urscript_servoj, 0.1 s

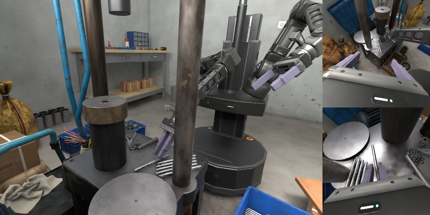R joints -57 91 -67 86 76 18 169, 706 -80 34, 62 -18 -76, -27 -96 0, 18. L joints 16 -11 -5 126 38 46 70, 474 227 315, 53 -54 -65, -81 -56 -19, 110. Torso joints 245. Camera 1205 271 432, -78 -54 -31, -57 82 2
servoj([-0.9918, 1.5823, -1.1656, 1.5040, 1.3350, 0.3156, 2.9550]) # right
rq_move(213) # right
servoj([0.2774, -0.2003, -0.0855, 2.2035, 0.6711, 0.7988, 1.2204]) # left
rq_move(0) # left
set_torso([0.245])

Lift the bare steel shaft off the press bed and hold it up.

servoj([-0.9642, 1.6067, -1.1624, 1.4672, 1.3338, 0.3108, 2.9731]) # right
